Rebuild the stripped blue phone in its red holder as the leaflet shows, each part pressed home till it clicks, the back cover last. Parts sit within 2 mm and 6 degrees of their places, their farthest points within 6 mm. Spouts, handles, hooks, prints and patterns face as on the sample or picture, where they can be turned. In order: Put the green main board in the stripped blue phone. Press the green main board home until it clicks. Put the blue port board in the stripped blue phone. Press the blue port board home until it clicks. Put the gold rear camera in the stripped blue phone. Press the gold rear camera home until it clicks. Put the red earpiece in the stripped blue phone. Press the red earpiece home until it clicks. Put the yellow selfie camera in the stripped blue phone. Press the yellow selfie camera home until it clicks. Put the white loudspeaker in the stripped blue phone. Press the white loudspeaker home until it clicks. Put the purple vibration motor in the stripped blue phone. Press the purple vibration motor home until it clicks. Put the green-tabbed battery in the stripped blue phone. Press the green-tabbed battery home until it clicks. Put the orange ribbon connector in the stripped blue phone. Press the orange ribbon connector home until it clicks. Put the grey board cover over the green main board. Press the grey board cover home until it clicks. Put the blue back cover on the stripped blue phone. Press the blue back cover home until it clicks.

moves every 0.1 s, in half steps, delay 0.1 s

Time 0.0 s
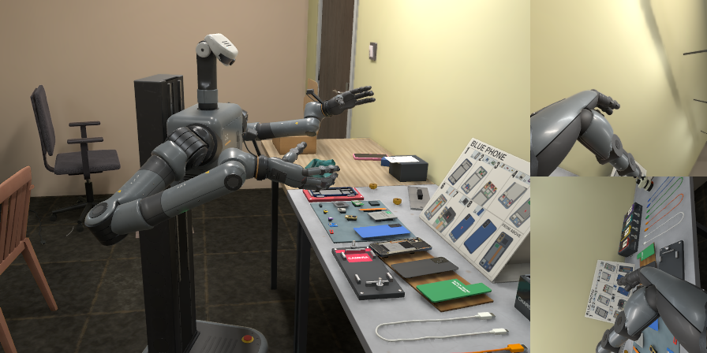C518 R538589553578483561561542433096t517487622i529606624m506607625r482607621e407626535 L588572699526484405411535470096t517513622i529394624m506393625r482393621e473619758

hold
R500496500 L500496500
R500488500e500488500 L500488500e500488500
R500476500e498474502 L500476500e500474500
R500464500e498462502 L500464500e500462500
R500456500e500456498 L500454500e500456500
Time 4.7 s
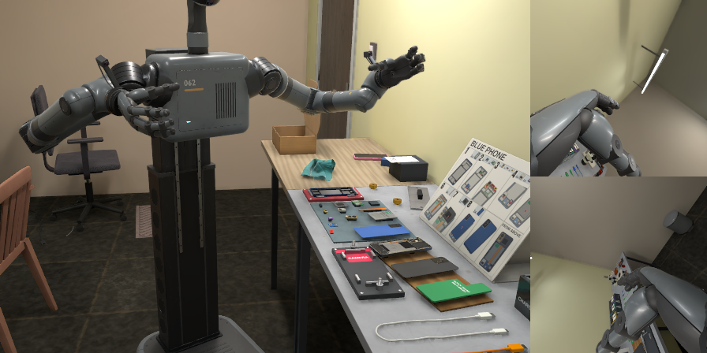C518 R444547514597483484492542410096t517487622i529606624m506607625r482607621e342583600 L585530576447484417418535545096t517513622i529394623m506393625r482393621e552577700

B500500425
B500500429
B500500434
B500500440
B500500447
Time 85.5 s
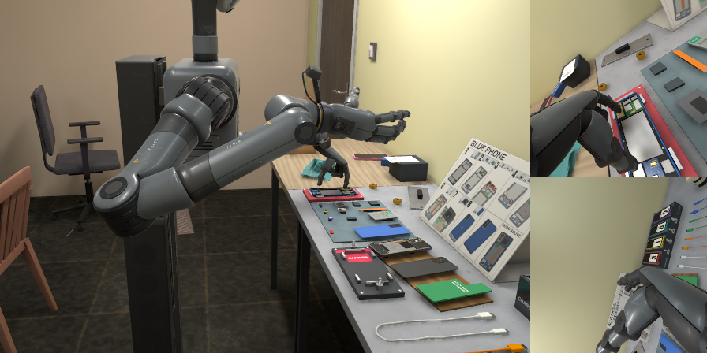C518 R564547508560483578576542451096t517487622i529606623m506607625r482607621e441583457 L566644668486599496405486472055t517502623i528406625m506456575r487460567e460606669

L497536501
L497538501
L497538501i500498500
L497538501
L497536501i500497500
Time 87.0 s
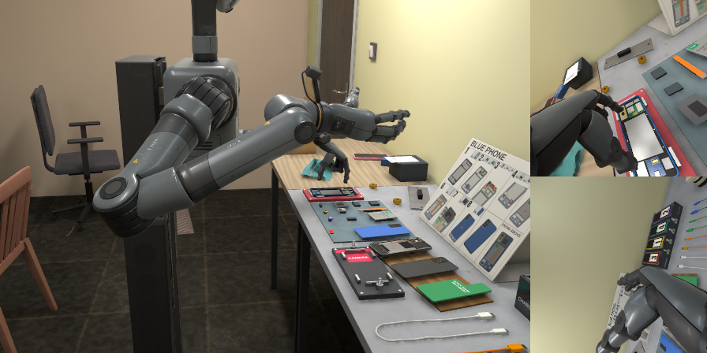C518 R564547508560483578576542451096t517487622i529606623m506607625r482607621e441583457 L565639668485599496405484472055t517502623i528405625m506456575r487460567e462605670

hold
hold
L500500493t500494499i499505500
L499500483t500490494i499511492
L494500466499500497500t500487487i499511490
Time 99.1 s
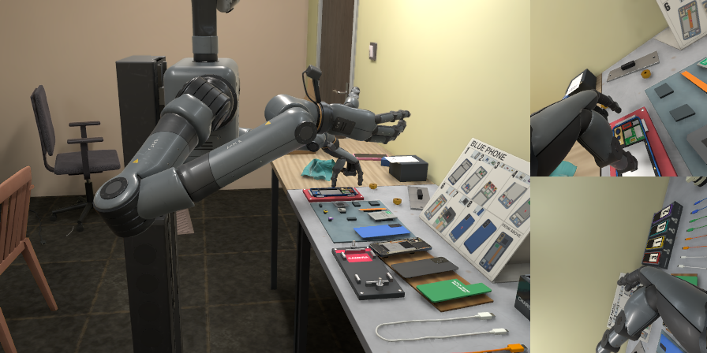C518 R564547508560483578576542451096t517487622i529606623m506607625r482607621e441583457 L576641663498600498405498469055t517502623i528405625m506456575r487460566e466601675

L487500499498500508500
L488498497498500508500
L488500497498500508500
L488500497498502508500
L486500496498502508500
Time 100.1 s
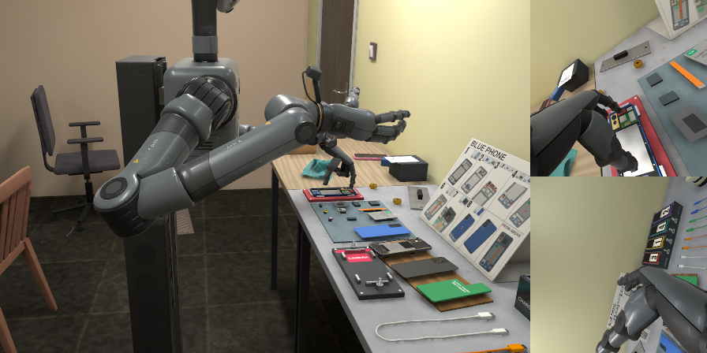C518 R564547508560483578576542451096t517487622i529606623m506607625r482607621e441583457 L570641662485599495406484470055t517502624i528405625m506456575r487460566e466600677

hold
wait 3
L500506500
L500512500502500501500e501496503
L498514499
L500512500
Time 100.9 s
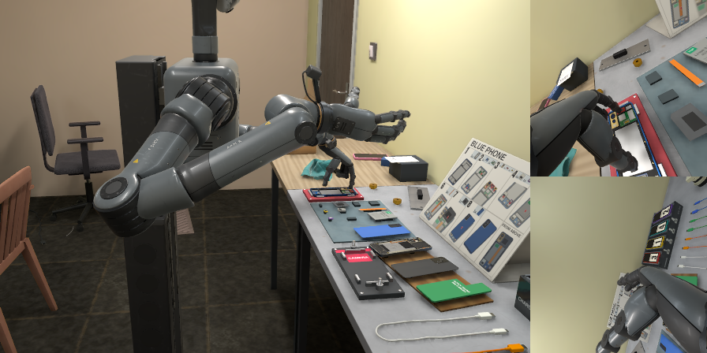C518 R564547508560483578576542451096t517487622i529606623m506607625r482607621e441583457 L569643662484599496406484470055t517502624i528405625m506456575r487460566e466599677

L500516500
L500520500
L498526499
L497534501
L497536501
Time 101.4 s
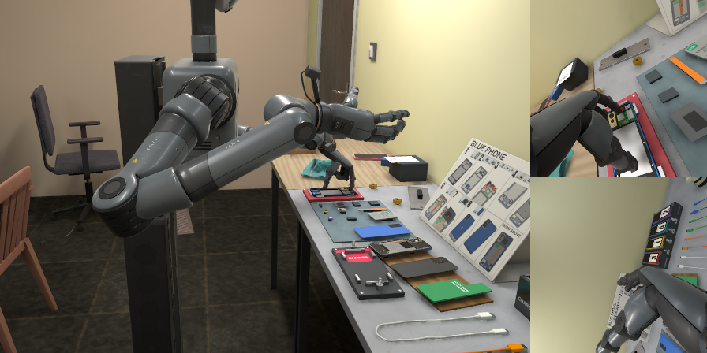C518 R563546508560483578576542451096t517487622i529606623m506607625r482607621e441583457 L570645662488599496406487470054t517502624i528407625m506456575r487460566e465600677

L497536501i500497500
Li500496499
L496532500i500495499
L496520500
L497506501i500494500
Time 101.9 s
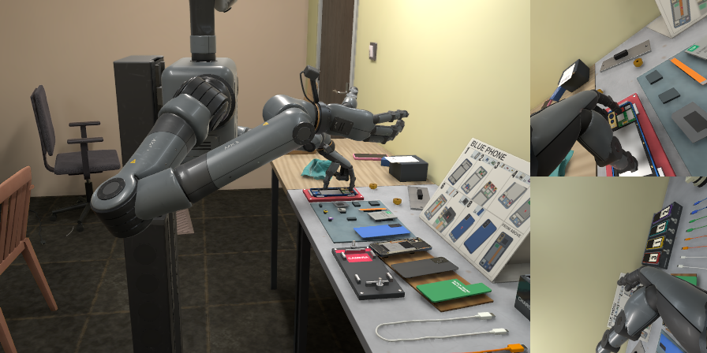C518 R563547508560483578576542451096t517487622i529606623m506607625r482607621e441583457 L570645662490599496405489470054t517502624i528407625m506456575r487460566e464600676

L500494500
L500482500
L502472501
L500468500i500502500
L498480499499500502500i500503500
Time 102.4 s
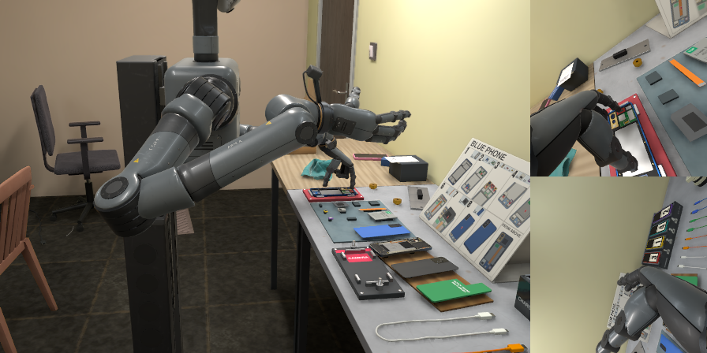C518 R564547508560483578576542451096t517487622i529606623m506607625r482607621e441583457 L570641662485599496406484470057t517502624i528402625m506456575r487460566e466599678

hold
hold
hold
hold
hold
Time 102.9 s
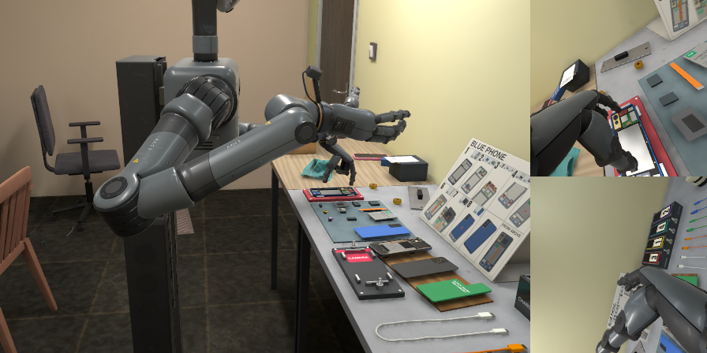C518 R564547508560483578576542451096t517487622i529606623m506607625r482607621e441583457 L569639662484599495406483470056t517503624i528405625m506456575r487460566e466599678

L498500496t500495500i499507499
L496500491500498500500t500491495i499512491
L494500483501496498500t500488490i499513487
L491500476501496498500t500488485i499511486
L486502468501494498500t500489488i499510492
L485500463502494497500t500490493i499511497
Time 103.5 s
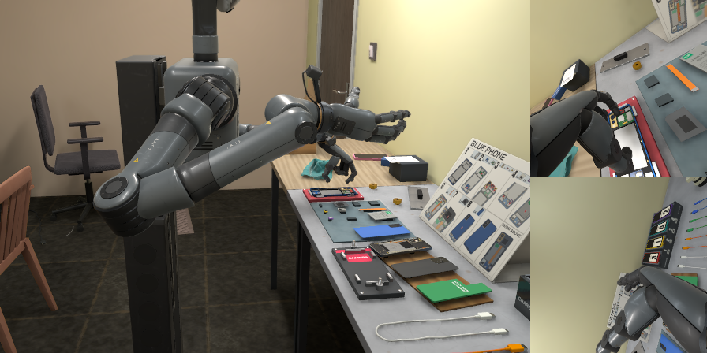C518 R564547508560483578576542451096t517487622i529606623m506607625r482607621e441583457 L568639658485599495407485467031t517487612i527423610m506456575r487460566e465600676

L485500463502494497500t500490498i499510500
L487500464502494497500t500489500i499511500
L488502462501494498500t500491500i499505500
L488502462501494498500t501494500i500505500
L485500463502494497500t501500499i500503499
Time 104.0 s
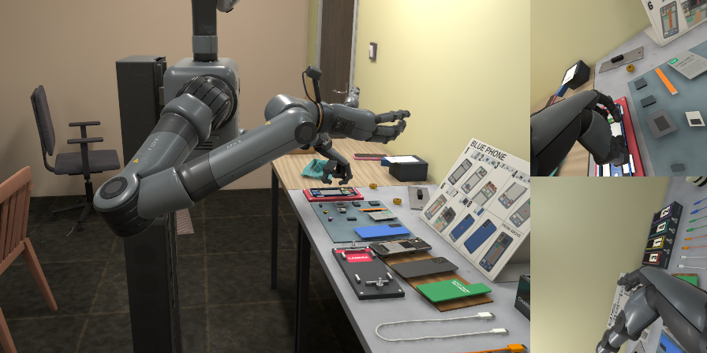C518 R564547508560483578576542451096t517487622i529606623m506607625r482607621e441583457 L564639648489599496409488461009t517472608i525437609m506456575r487460566e463604673

L485500463502494497500t501498497i499510495m500500498r500500499
L485502463501494498500t500501500i500500499m500499500r500500501e501508491
L488502462501494498500t499500500i500499500m500500501
L487502464501494498500t500494498i500503499m500500499r500500499
L487504464502494497500t500498500i500498501m500500501r500499500
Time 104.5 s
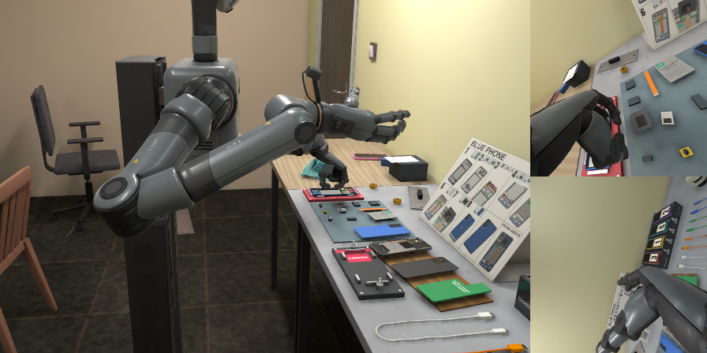C518 R564547508560483578576542451096t517487622i529606623m506607625r482607621e441583457 L560639638492600497411491456006t517471607i525440608m506456575r487460567e463606669

L485506463502494497500t500499501r500500501
L486508461501494498500m500500501r500500501
L488510462503494499500
L487512464504494498500
L487514464502494497500
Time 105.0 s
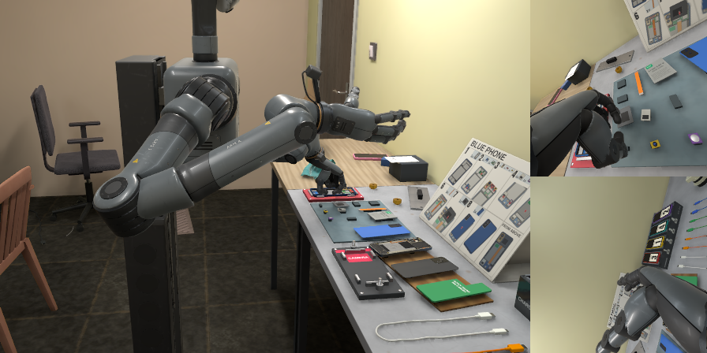C518 R564547508560483578576542451096t517487622i529606623m506607625r482607621e441583457 L556641628494600499413495450005t517469608i525439608m506456575r487460567e463610664

L487518464501494498500
L487518467501494498500e504510486
L489518472501494498500
L492518481
L496516488500498500500
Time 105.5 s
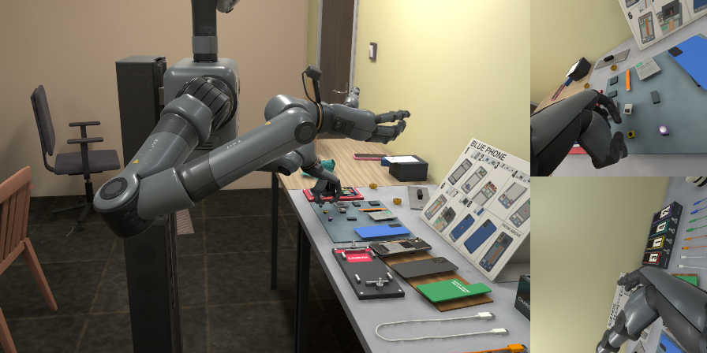C518 R564547508560483578576542451096t517487622i529606623m506607625r482607621e441583457 L553646619496600500416497446005t517469608i525439608m506456575r487460567e463613660

hold
L498502499
hold
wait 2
L500508500
L498516499
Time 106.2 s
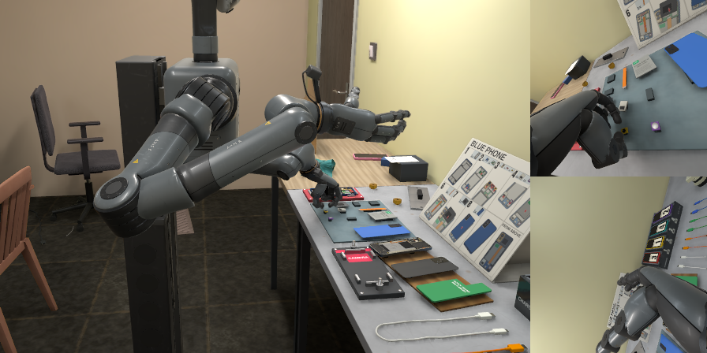C518 R564547508560483578576542451096t517487622i529606623m506607625r482607621e441583457 L553648618496600500416497445005t517469608i525439608m506456575r487460567e463613659

L498516499
L500510500
hold
hold
Lt500496500i500502501
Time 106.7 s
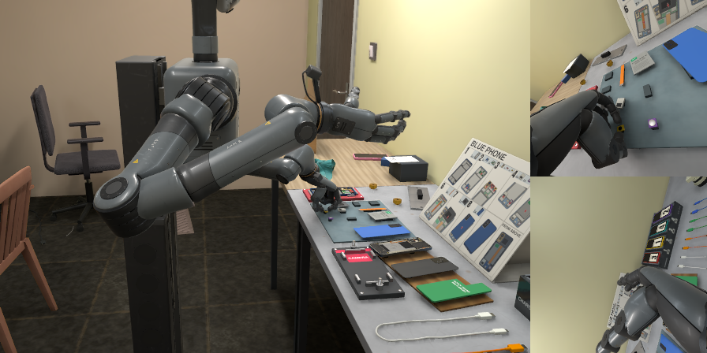C518 R564547508560483578576542451096t517487622i529606623m506607625r482607621e441583457 L552651618496600500416497445005t517469608i525439608m506456575r487460567e462613659

Lt500494500i500504501
Li500505500
Lt500496500i499505500
Li500505500
Lt500501499i500501499
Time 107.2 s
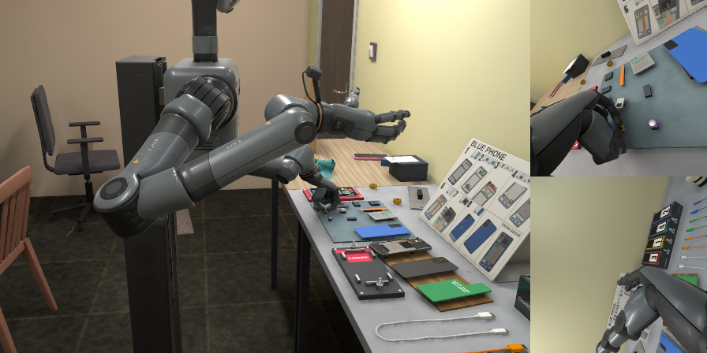C518 R564547508560483578576542451096t517487622i529606623m506607625r482607621e441583457 L553650618496600500416497445000t517464608i525444610m506456575r487460567e462613659

Lt501499498i500503498m500500498r500500498
Lt501497497i500503497m500500497r500500497
Lt501496498i500504498m500500497r500500497
Lm500500497r500500497
Lm500500497r500500497
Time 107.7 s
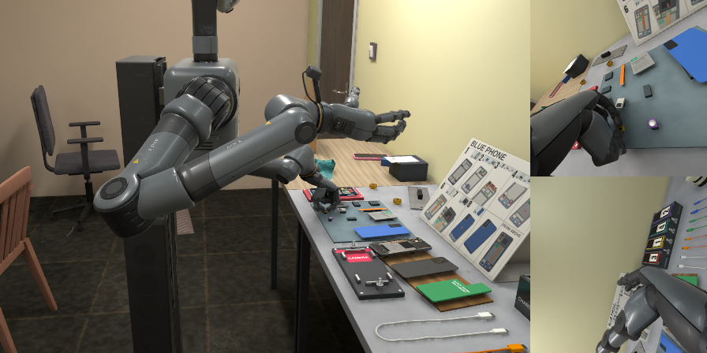C518 R564547508560483578576542451096t517487622i529606623m506607625r482607621e441583457 L552651618496600500416497445000t517464607i525444609m506456572r487459564e462613659

Lm500500497r500500497
Lm500500497r500500497
hold
L500492500m500500497r500499498
L502482501
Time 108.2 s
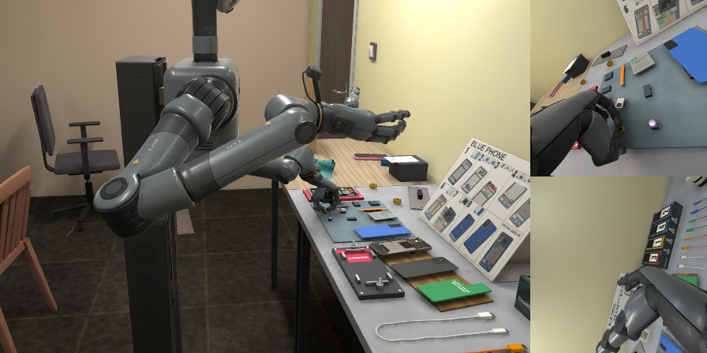C518 R564547508560483578576542451096t517487622i529606623m506607625r482607621e441583457 L552650618496600500416497445000t517464607i525444609m506456567r487459559e462613659

L505474508501502498500
L513472517
L525476536502504497500
L536478552501506494500
L545484564501508491500e505476538
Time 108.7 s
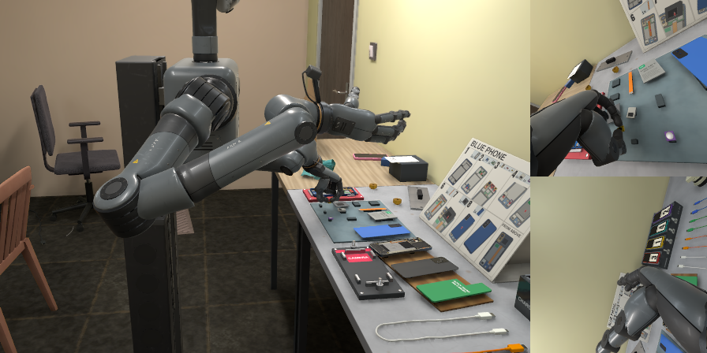C518 R564547508560483578576542451096t517487622i529606623m506607625r482607621e441583457 L558643625499600502415500448000t517464607i525444609m506456566r487459559e464611663

L550490572501508491500e504472540
L552496577501508491500e504474537
L554502577501508491500e502476532
L554508577502508489500e504478528
L551512575502508489500
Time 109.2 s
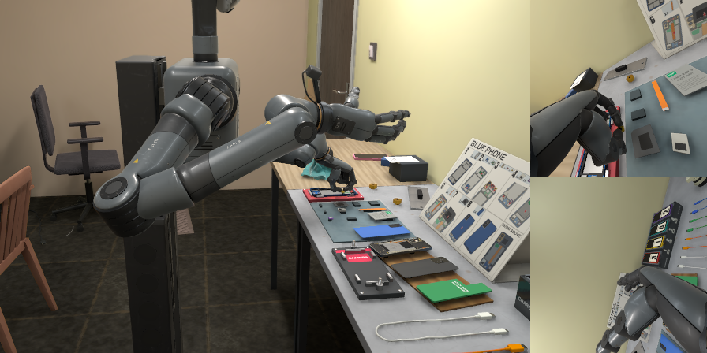C518 R564547508560483578576542451096t517487622i529606623m506607625r482607621e441583457 L573643646508600502411508455000t517464607i525444609m506456566r487459559e465604672

L545516569501506491500
L540516559500506493500
L531514542500504493500
L518512525500502496500
L507508511
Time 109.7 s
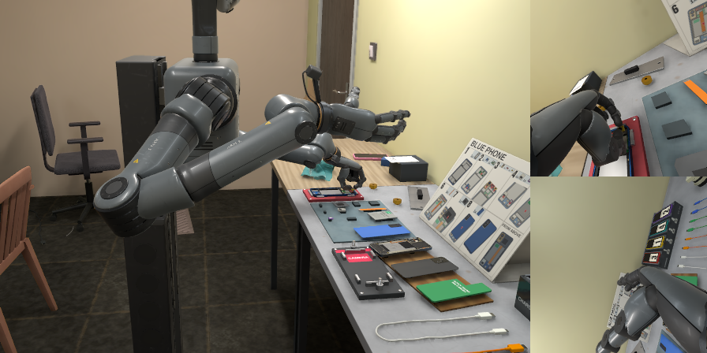C518 R564547508560483578576542451096t517487622i529606623m506607625r482607621e441583457 L582647659513599501410513459000t517464607i525444609m506456566r487459559e467602675

hold
hold
hold
hold
L499504497499508497500
L501506498498516496500
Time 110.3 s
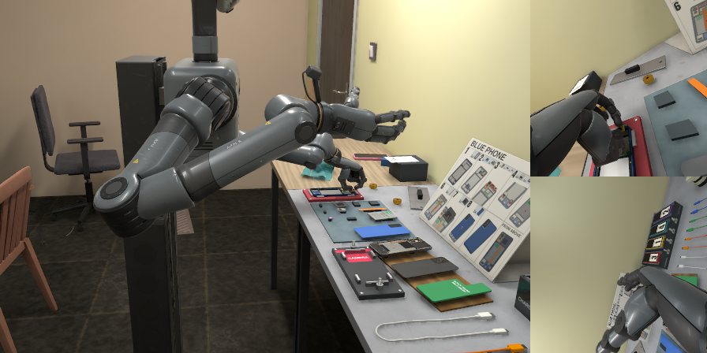C518 R564547508560483578576542451096t517487622i529606623m506607625r482607621e441583457 L583648659514599501409514461000t517464607i525444609m506456566r487459559e467601676

L500506500498520496500
L500506500498518496500
L500508500499510497500
L500506500
L500504500
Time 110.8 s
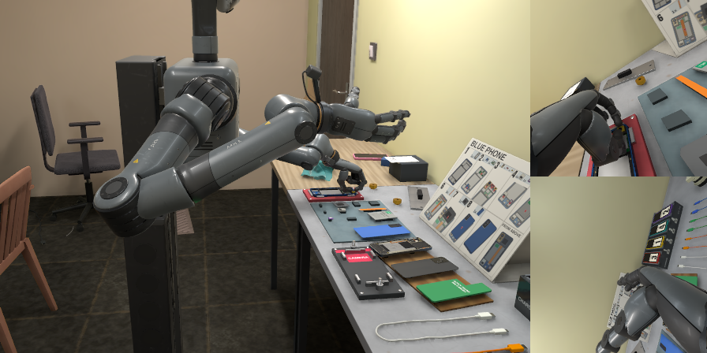C518 R564547508560483578576542451096t517487622i529606623m506607625r482607621e441583457 L583649659517599498405516472000t517464607i525444609m506456566r487459559e465599678

hold
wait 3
Lt501498499i500502499
Lt500501500i500501500
Li500499500
Lt500502500i500498500
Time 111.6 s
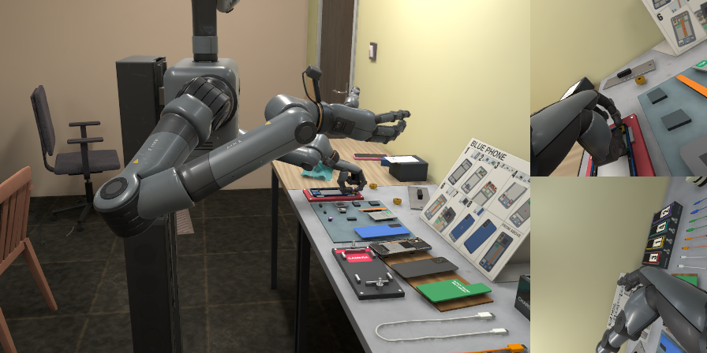C518 R564547508560483578576542451096t517487622i529606623m506607625r482607621e441583457 L583650659517599498405516472000t517465607i525444609m506456566r487459559e465599678

Lt500504500i500495500m500500501r500500501
Li500494500m500500505r500501504
Lm500500506r500501505
Li500498500m500500506r500501505
Lm500500504r500500504
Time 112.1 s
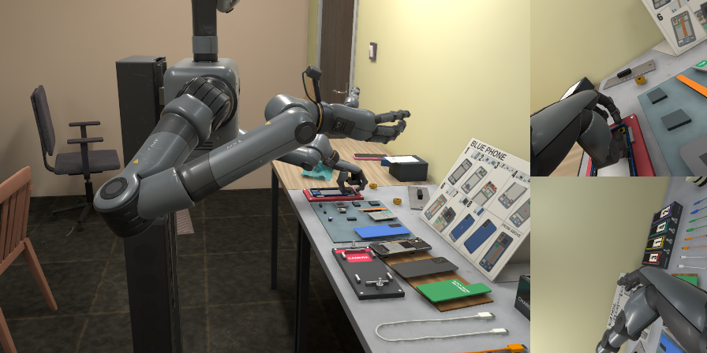C518 R564547508560483578576542451096t517487622i529606623m506607625r482607621e441583457 L583650659517599498405516472005t517469607i525438609m506456571r487460563e465599678

Lm500500503
hold
L500498500r500500501
hold
hold
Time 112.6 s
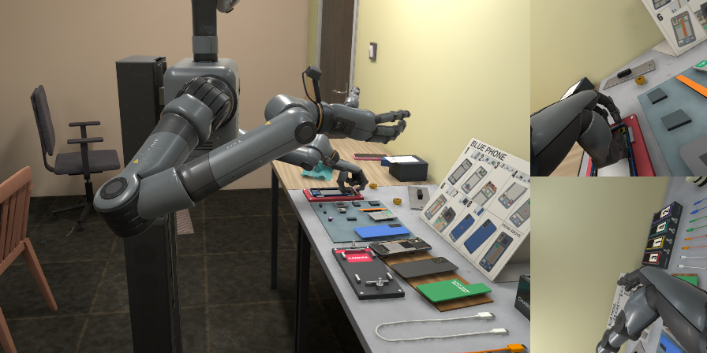C518 R564547508560483578576542451096t517487622i529606623m506607625r482607621e441583457 L583649659517599498405516472006t517469607i525438609m506456574r487460566e465599678

L500496500t500506501i500494500
L500488500t500511501i501489500
L498484499t500514501i501485501
L497482498499502502500t500515507i501483508
L494482499500502504500t500516513i501482515
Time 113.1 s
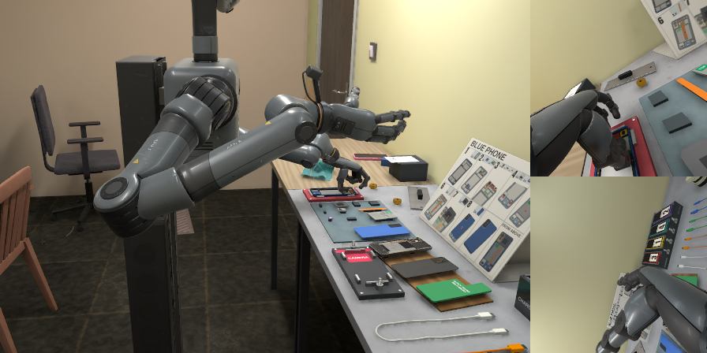C518 R564547508560483578576542451096t517487622i529606623m506607625r482607621e441583457 L583647659516599498405515473028t517483610i527422612m506456574r487460567e465598679

L491482499500500507500t500517514i501486513e506480517
L488482500499500509500t500513508
L489482498498500511500i500496502
L488486497498500511500t500503500
L488492497498500511500t500502500i500498500
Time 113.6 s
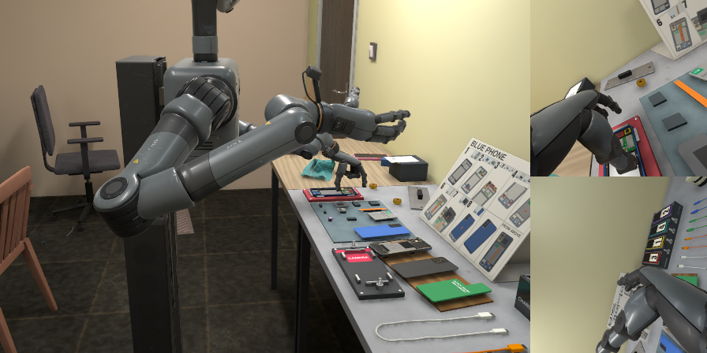C518 R564547508560483578576542451096t517487622i529606623m506607625r482607621e441583457 L579642659508600497404507473054t517501623i528406625m506456574r487460567e466593683

L487498499498500511500
L488500497499500509500
L488500497499500509500
L488500497498500511500
L489498498498500511500
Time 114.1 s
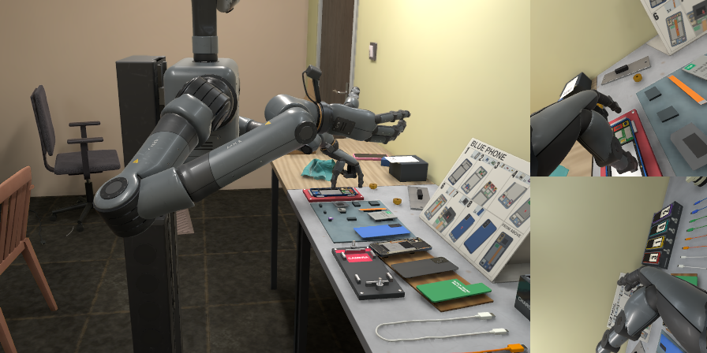C518 R564547508560483578576542451096t517487622i529606623m506607625r482607621e441583457 L575642658499600496404498473055t517503623i528405625m506456574r487460567e467591685

L489498498501500510500
L488500497501500510500
L488502497498500511500
L487500499498500511500
L487498499498500511500
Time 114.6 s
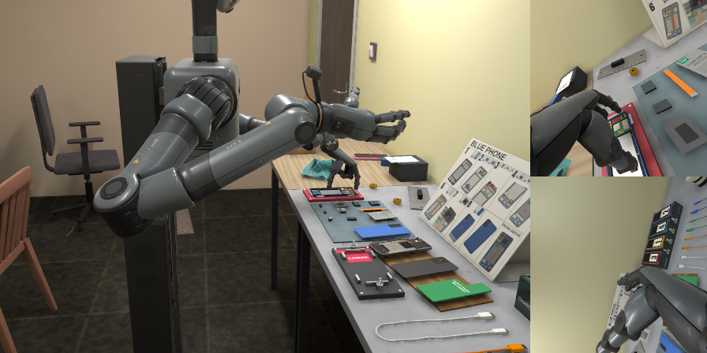C518 R564547508560483578576542451096t517487622i529606623m506607625r482607621e441583457 L572642658489599495405488473055t517503623i528405625m506456574r487460567e469589686

L489500498499500509500
L494500499
L498500499501500503500
L500500500
hold
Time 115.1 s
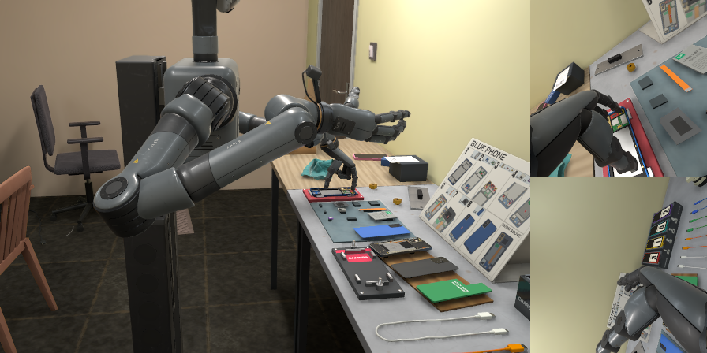C518 R564547508560483578576542451096t517487622i529606623m506607625r482607621e441583457 L570642657485599495405484473055t517503623i528405625m506456574r487460567e470589686

hold
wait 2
L499506502
L499512502
L499514502
L500512500
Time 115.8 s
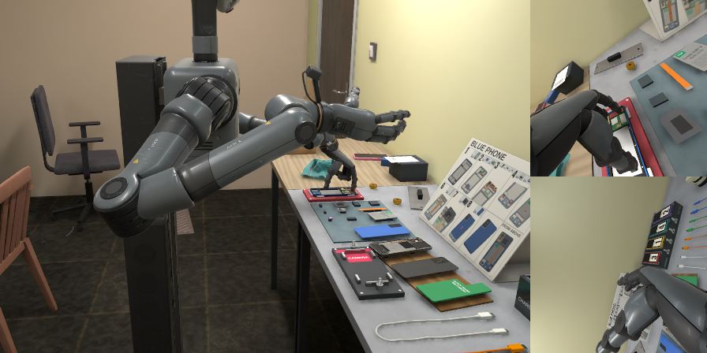C518 R564547508560483578576542451096t517487622i529606623m506607625r482607621e441583457 L570644658485599495405484473055t517503623i528405625m506456574r487460567e469589686

L500514500
L498522499499500502500
L498530499i500499500
L498536499
L496538500i500497500
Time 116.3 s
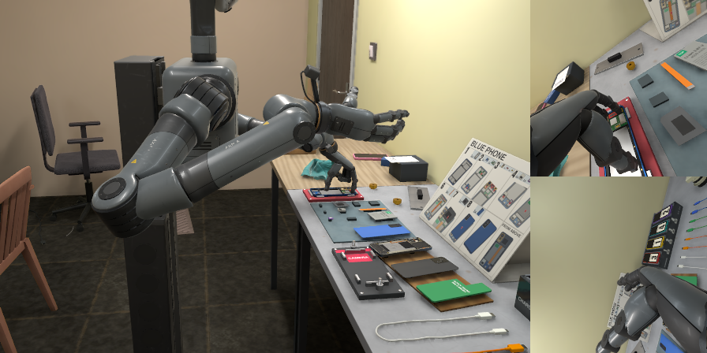C518 R563546508560483578576542451096t517487622i529606623m506607625r482607621e441583457 L571645658488599496405488472054t517503623i528408625m506456574r487460567e469590685

L496538500
Li500495500
R510502503 L496536500
L496524500i500493499
L496510500
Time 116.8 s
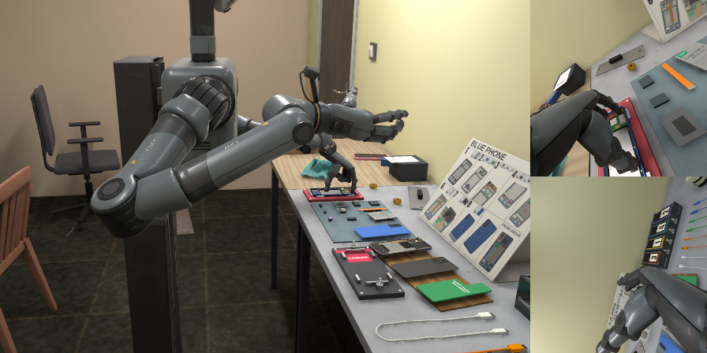C518 R563547508560483578576542451096t517487622i529606623m506607625r482607621e441583457 L570645658490599496405489472055t517503623i528407625m506456574r487460567e468590685

L498496499i500494499
L500484500
L502474501
L498470499i500502500
L498480499i499503500
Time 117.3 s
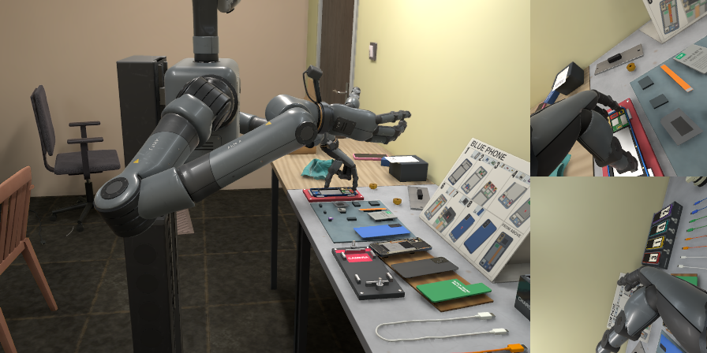C518 R564547508560483578576542451096t517487622i529606623m506607625r482607621e441583457 L570640657484599495405484473057t517503623i528402625m506456574r487460567e469588686

R501500503 L499492502
hold
Li500501500
hold
R497500498 L501500498
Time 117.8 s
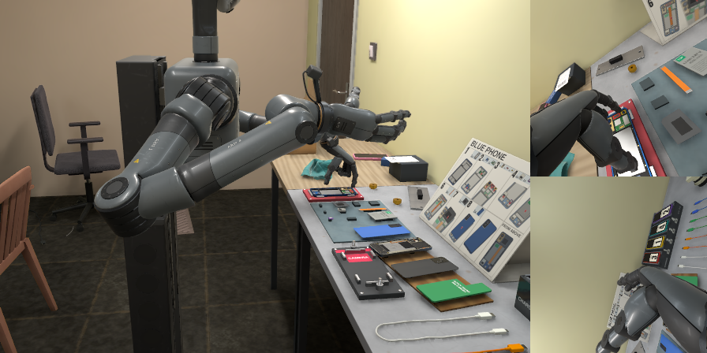C518 R564547509560483578576542451096t517487622i529606623m506607625r482607621e442583457 L570640658484599495405483473055t517502623i528405625m506456574r487460567e469588687

hold
hold
L499502495500502500500t500497500i499504500
L497500489501502498500t500493498i499510494
L498500480502504497500t500489492i499514487
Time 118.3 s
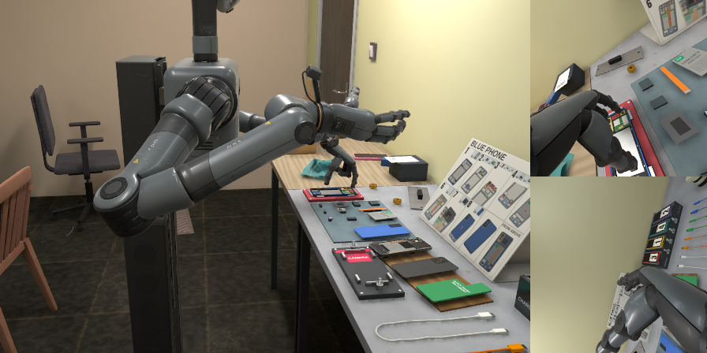C518 R564547508560483578576542451096t517487622i529606623m506607625r482607621e441583457 L570640657484599496405484474049t517499623i527411624m506456574r487460567e470588686

L496500472500506496500t500487485i499512485e500500500
L495500465500506496500t500489486i499510490
L496502460500508496500t500490491i499510496
L497500459501508494500t500490497i499506499
L495500457503508495500t500495499i499505500
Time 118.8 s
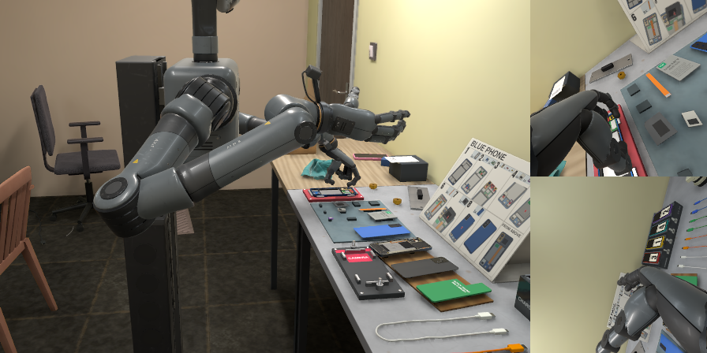C518 R564547508560483578576542451096t517487622i529606623m506607625r482607621e441583457 L569640647489599497403489480022t517481608i526429609m506456574r487460567e470590685

L494502455500508496500t501497500
L495504457500508496500
L495506457501508494500t500498500
L495508457501508494500t500501500i500502500
L495510457500510496500t500497499i500505498m500500499r500500498
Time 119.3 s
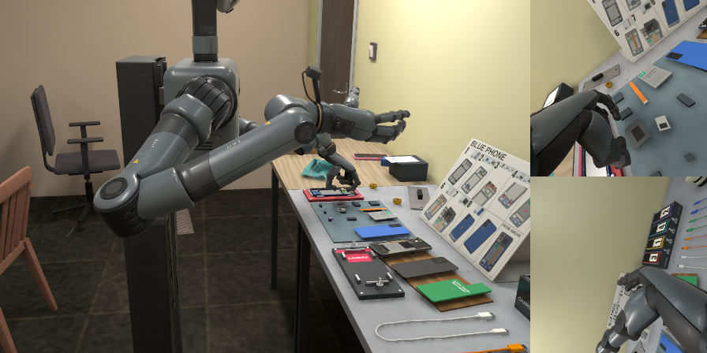C518 R564547508560483578576542451096t517487622i529606623m506607625r482607621e441583457 L568641635494600499401494487017t517477608i526432609m506456574r487460567e471594682

L495510457500510496500t500500499i500501500m500500501r500501500
L495514457501508494500t500499500i500498500r500500501
L495516457501508494500i500497501m500500501r500500501
L495518462500508496500
L495518469499506497500
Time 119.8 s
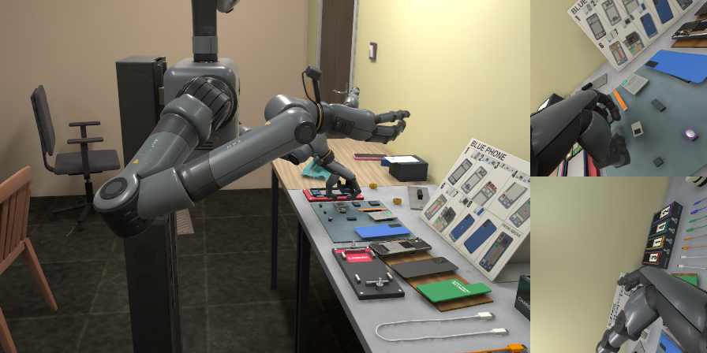C518 R564547508560483578576542451096t517487622i529606623m506607625r482607621e441583457 L567645624499600501400499495016t518476607i526432609m506456575r487460567e472599678

L497518477499504497500
L499514486499502497500
L499508495
hold
L500500500
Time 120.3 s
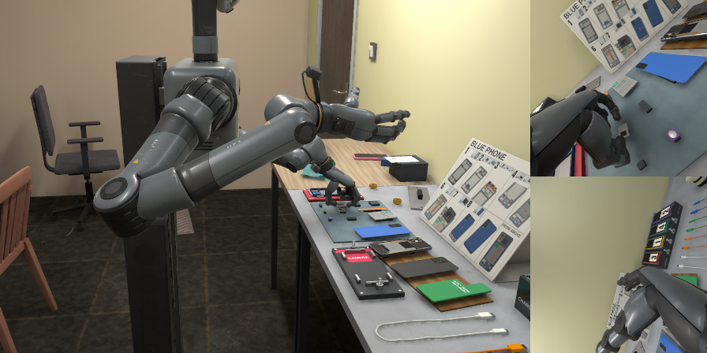C518 R564547508560483578576542451096t517487622i529606623m506607625r482607621e441583457 L566648621500600501400500497016t518476607i526432609m506456575r487460567e471601677

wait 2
L502508501500502500500
L502516501
L499516502
L499510502499500502500
L500506500
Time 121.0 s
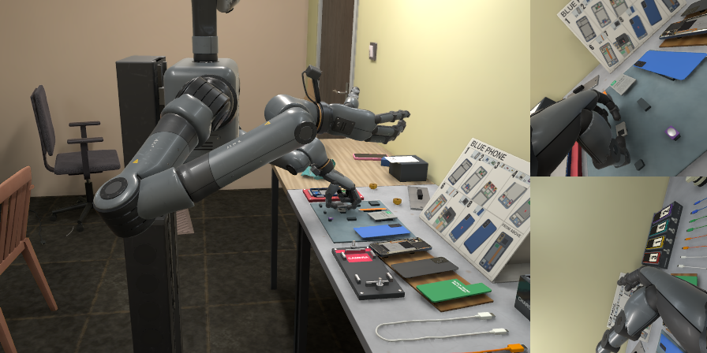C518 R564547508560483578576542451096t517487622i529606623m506607625r482607621e441583457 L566650621500600500400500498016t518476607i526432609m506456575r487460567e471601676

hold
hold
Lt500497500i500503500
Lt500495500i500505500
hold
Li500505500
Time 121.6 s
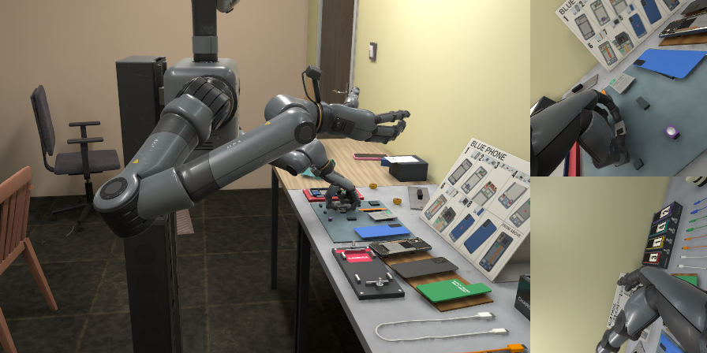C518 R564547508560483578576542451096t517487622i529606623m506607625r482607621e441583457 L566651621499600500400499498011t518473607i526435609m506456575r487460567e471601676

Lt500498500i500505500
Lt500501499i500501499m500500499
Lt500499499i500503498m500500497r500500497
Li500502498
Lt501496499i500503499m500500497r500500497
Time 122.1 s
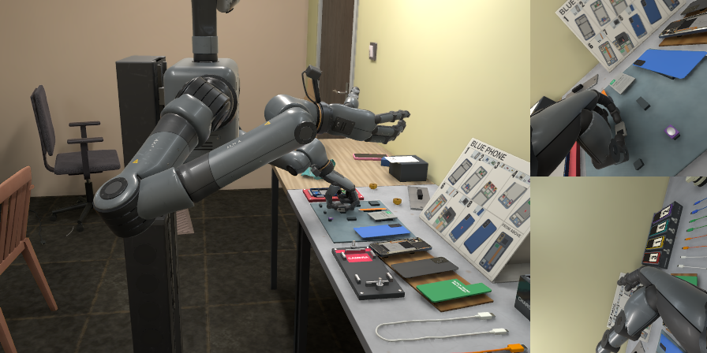C518 R564547508560483578576542451096t517487622i529606623m506607625r482607621e441583457 L566651621499600500400499498009t517473607i525438608m506456573r487460565e471601676

Lm500500497r500500497
Lm500500497r500500497
Lt500497499m500500497r500500497
hold
L500498500m500500497r500499498
